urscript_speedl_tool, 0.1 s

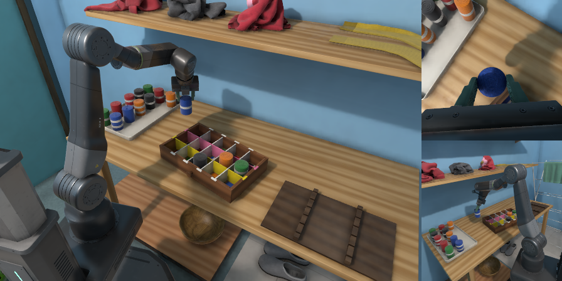R -107 584 1103, -5 90 42, 99 0 11, 51. Base. Camera 768, 0 60 80, 100 -1 0

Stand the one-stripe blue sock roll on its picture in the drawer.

speedl(in_tool([-0.179, 0.107, -0.073, 0.00, 0.00, 0.00]), a=5)
rq_move(172)
set_base([0.000, 0.000, 0.00])
